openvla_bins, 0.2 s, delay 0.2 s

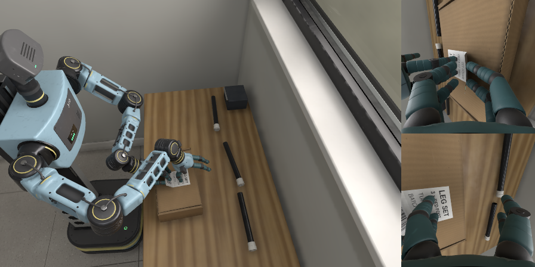R -30 158 1125, 41 48 77, 89 -39 -23, 112, tips 18 -66 131, 19 66 131, -19 65 131, -19 -67 131. L -153 188 1124, 71 40 57, -69 53 49, 15, tips 19 4 131, 19 -27 131, -19 -26 131, -19 4 131. Base. Camera 1879, 0 -60 -80

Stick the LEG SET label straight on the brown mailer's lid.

128 128 128 128 128 128 255 128 128 128 128 128 128 128 128 128 128 128 128 127 128 128 128 128 128 33 128 128 128 128 128 128 128 128 128 128 128 128 128 128 128
